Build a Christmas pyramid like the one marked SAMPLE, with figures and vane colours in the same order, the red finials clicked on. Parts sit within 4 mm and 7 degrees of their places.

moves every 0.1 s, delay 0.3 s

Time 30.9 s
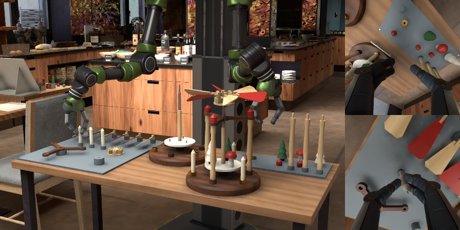C512 R397615732512599504595487529004t500489646i512511648m488511647e463551800 L582589657493599489599509512032t500525645i512476646m488476646e570554745

R501491501i500510500m500510500
R501485501i500504500m500504500
R500478501i500500499m500499500
R500477501i500498500
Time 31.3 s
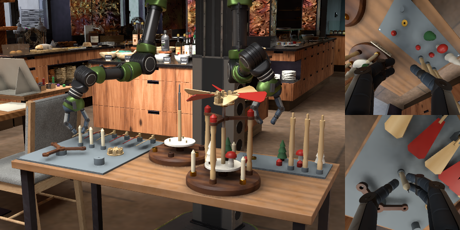C512 R397614732512599504595487529018t500482646i512518647m488518647e463551800 L582589657493599489599509512032t500525645i512476646m488476646e570554745

R500479501i500498500
R500485501
hold
hold
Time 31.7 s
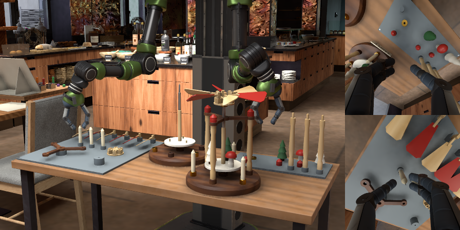C512 R397608732512599504595487529025t500479646i512521646m488521647e463551800 L582589657493599489599509512032t500525645i512476646m488476646e570554745

hold
hold
hold
hold
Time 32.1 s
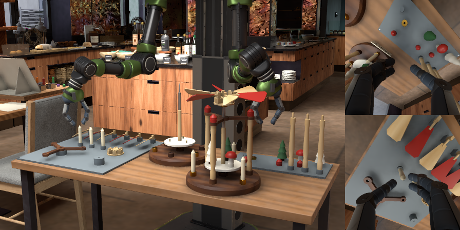C512 R397605732512599504595487529024t500479646i512520647m488520647e463551800 L582589657493599489599509512032t500525645i512476646m488476646e570554745

hold
R501506501
R501514501t500504500i500496500m500496500
R501520501t500504499i500497499m500497499
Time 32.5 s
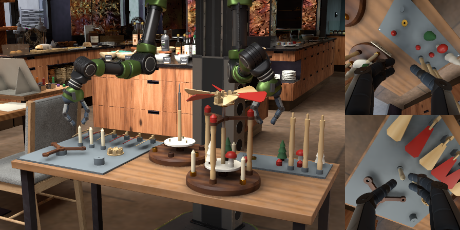C512 R397605732512599504595487529024t500479646i512520647m488520647e463551800 L582588657493599489599509512032t500525645i512476646m488476646e570554745

R500522501t500503500i500497500m500497500
R500521501t500504499i500496499m500497499
R500517501t500499500i500501500m500501500
R501511501t500500501i500499500m500499500
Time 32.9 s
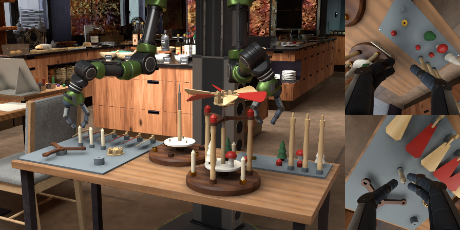C512 R397610732513599504595487529018t500482645i512517646m488517646e463551800 L582589657493599489599509512032t500525645i512476646m488476646e570554745

Rt500499501i500501501m500500501
hold
Rt500505499i500496500m500497500
Rt500506500i500494500m500494500
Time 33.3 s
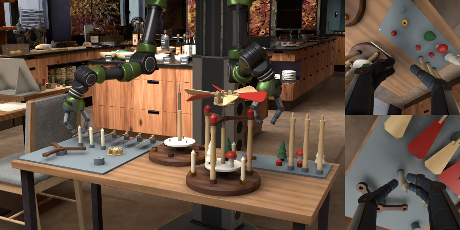C512 R397615732513599504595487529017t500482646i512516646m488516646e463551800 L582589657493599489599509512032t500525645i512476646m488476646e570554745

Rt500506500
Rt500505500i500495500m500495500
Rt500506500i500494500m500494500
Rt500501500i500494500m500494500
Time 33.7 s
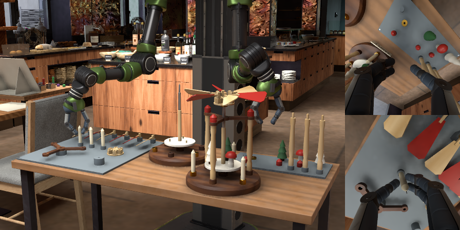C512 R397615732512599504595487529009t500487646i512513647m488513647e463551800 L582589657493599489599509512032t500525645i512476646m488476646e570554745

Ri500493499m500493499
R500500501t500505498i500496498m500496498
Rt500512495i500493496m500494496
Rt500517493i500491495m500491495
Rt500516493i500490495m500490495
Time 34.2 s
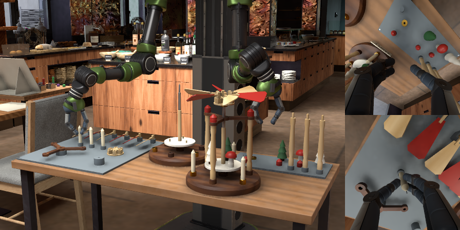C512 R397615732512599504595487529004t500488647i512509648m488509648e463551800 L582589657493599489599509512032t500525645i512476646m488476646e570554745

Rt500514493
hold
hold
Rt500511495i500491496m500492496
